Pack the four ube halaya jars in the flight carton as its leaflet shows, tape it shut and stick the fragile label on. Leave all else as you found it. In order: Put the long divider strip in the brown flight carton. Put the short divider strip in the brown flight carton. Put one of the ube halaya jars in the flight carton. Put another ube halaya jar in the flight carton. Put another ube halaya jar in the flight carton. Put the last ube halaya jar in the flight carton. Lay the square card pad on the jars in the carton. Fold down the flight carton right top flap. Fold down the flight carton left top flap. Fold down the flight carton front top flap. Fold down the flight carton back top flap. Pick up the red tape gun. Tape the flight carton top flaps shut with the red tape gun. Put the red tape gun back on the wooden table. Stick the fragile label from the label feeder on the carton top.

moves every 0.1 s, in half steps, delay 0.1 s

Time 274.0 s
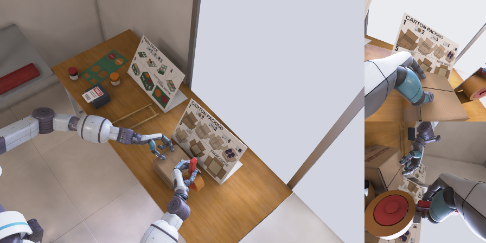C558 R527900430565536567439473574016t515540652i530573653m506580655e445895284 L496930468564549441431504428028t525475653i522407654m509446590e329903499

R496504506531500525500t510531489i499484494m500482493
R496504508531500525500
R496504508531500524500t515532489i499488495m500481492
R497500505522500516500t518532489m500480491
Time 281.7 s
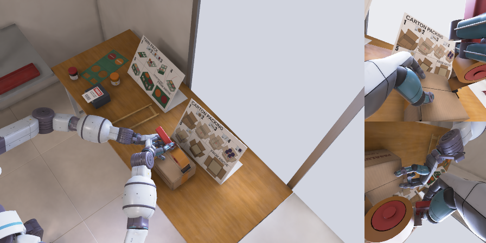C558 R497893463582533547443543570018t520537653i529573654m506579655e459868310 L496930468564549441431504428030t525476653i522405654m509446591e329903499

R503504501492500494500
R501504502480500485500
R501502504474500479500t518536485m500482490
R501500504472502480500
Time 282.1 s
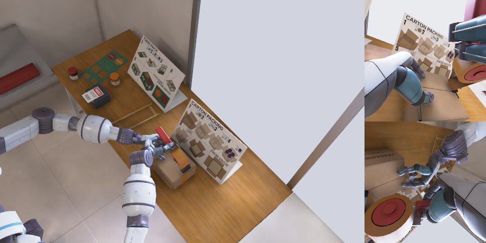C558 R497893463584531544446554565018t523538653i528574654m506577655e460865314 L496930468564549441431504428030t525476653i522405654m509446591e329903499

R506496504471504488500
R512490504468504500500t512533487i500483494m501485493
R516484505467506509500
R517484507469506514500t506532487i501481493m501488494
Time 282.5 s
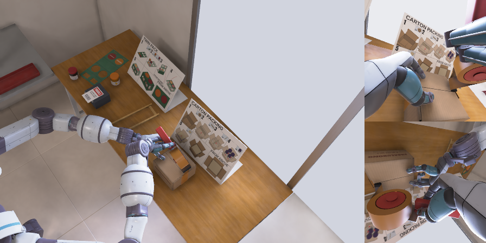C558 R498891463587534535452572551015t531540653i528577655m506573653e461858325 L496930468564549441431504428030t525476653i522405654m509446591e329903499

R512490504481506513500
Rt501530488i501480493
R502500499t499530488i500479492
hold
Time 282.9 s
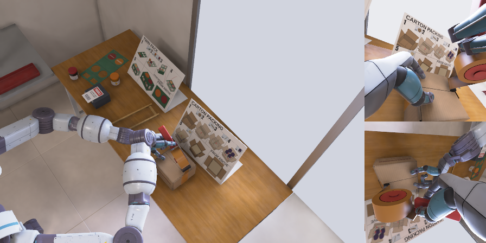C558 R500890464586543529449574543013t534540653i529577655m506571652e461855330 L496930468564549441431504428030t525476653i522406654m509446591e329903499

Rt497530488
hold
R503502501t496530488
hold
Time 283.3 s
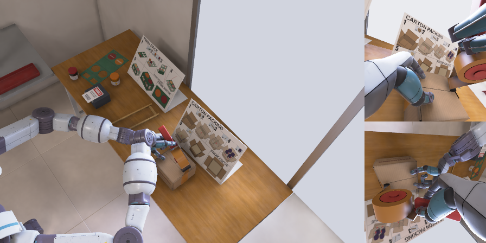C558 R500890464586543528449574544013t533540653i528577655m506571652e461855330 L496930468564549441431504428030t525476653i522406654m509446591e329903499

Rt495530488m501492496
Rt494530488
hold
Rt493530488i501479492
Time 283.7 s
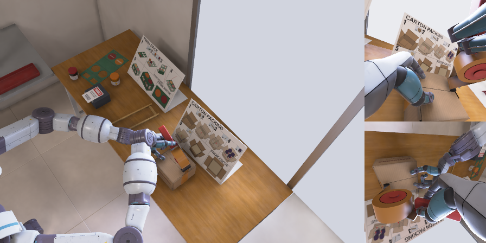C558 R500890464586543529449574544014t532540653i528577655m506572652e461855330 L496930468564549441431504428030t525476653i522406654m509446591e329903499

R503502501504498501500
R505506503513498500500t491530488
R508508504519498500500e500516475
R508510506521498499500e500518473
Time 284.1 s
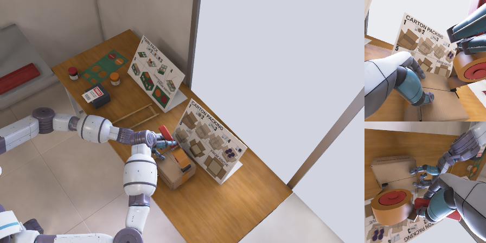C558 R501890465586541531448571548015t530540653i529576654m506573652e461857327 L496930468564549441431504428030t525476653i522406654m509446591e329903499

R510510505521498499500t492531488e499520471
R508510506523498499500
R508508506523496499500t493531487i500482493m500488495
R508508504523496499500
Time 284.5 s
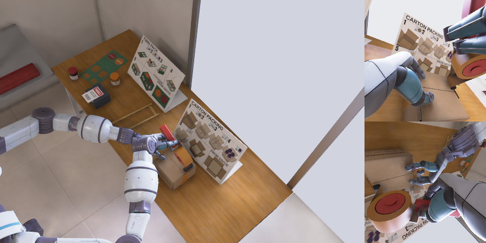C558 R502892466585535538448563558016t525539653i529575654m506576653e461862322 L496930468564549441431504428030t525476653i522406654m509446591e329903499

R508508504521498501500
R506510504520498508500
R506508504518498511500
R507506502517500513500i501485495m501484494
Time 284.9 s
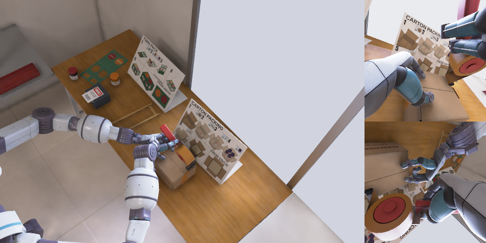C558 R504893467584532544446552566017t520538653i529574653m505578654e460867317 L496930468564549441431504428030t525476653i522406654m509446591e329903499

R503506503514500512500
R503504501
hold
hold
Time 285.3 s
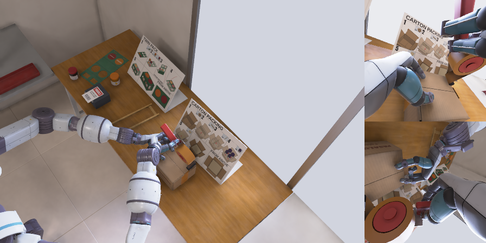C558 R504894468582534546443544569018t517538653i530572653m505579655e459869316 L496930468564549441431504428030t525476653i522406654m509446591e329903499

R504500505494500502500t504533488i499487495m501482492
R507498508487502504500
R508496512483504506500
R508496512483504506500
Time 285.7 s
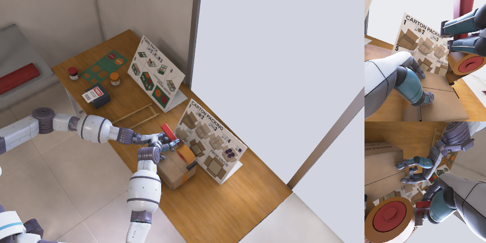C558 R505894468582538543443548567018t518538653i530573654m505579654e460866320 L496930468564549441431504428030t525476653i522406654m509446591e329903499

R508496510485504505500
R504496507485504505500
R501496504487504504500
R496496499491502505500
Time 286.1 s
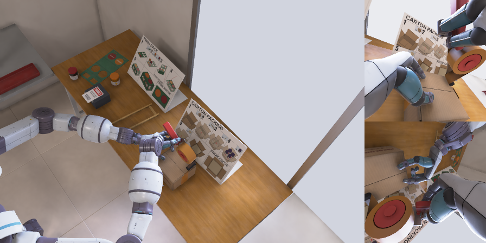C558 R506893470582545537443553563017t519538653i530573654m505578654e461862327 L496930468564549441431504428030t525476653i522406654m509446591e329903499

R491500492
R486500488t503533488
R484500484e501492483
R484500484
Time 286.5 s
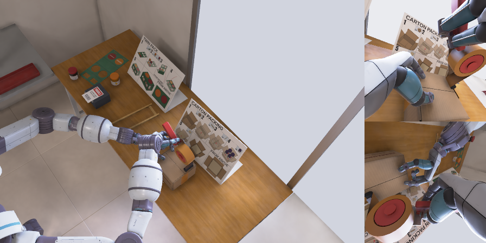C558 R503893468581547535442554561017t520538653i530573654m505577653e461861325 L496930468564549441431504428030t525476653i522406654m509446591e329903499

R485500486
R484502489
R491502490504500505500
R496502493509500510500
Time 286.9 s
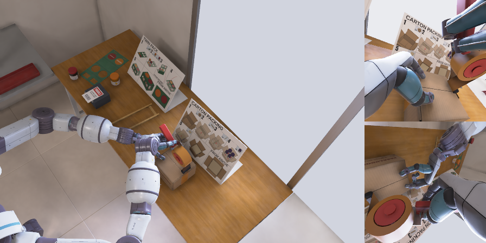C558 R500893466581547535442554561017t520538653i530573654m505577653e461861322 L496930468564549441431504428030t525476653i522406654m509446591e329903499

R502504493514502512500
R503506497515500514500
R504506499512500511500
Rt506533488
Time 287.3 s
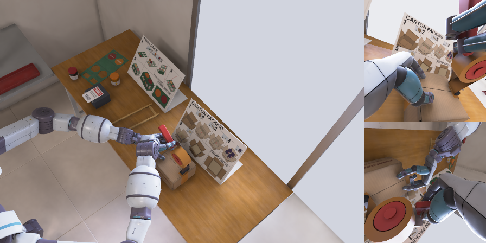C558 R500894465577550539438543566018t517538653i530573654m505579654e460864318 L496930468564549441431504428030t525476653i522405654m509446591e329903499

hold
R500502500
R498502501t508533488 L496504499
R493504504 L479488507
